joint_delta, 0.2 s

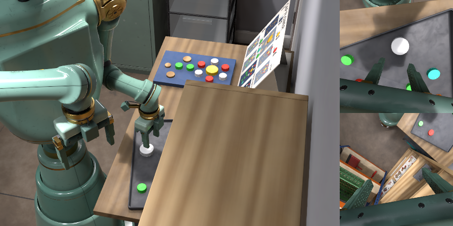R joints 123 20 -108 82 -95 106 -157, 482 -93 478, 0 0 -100, 0 100 0, 110. L joints -18 -4 2 129 50 -138 70, 236 238 89, 0 0 -100, -36 93 0, 51. Torso joints 458. Base. Camera 1225 -389 1348, -58 42 -70, 61 79 -3

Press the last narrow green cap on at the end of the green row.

R500500500499500500499500 L564506423447506473593500 B500500500
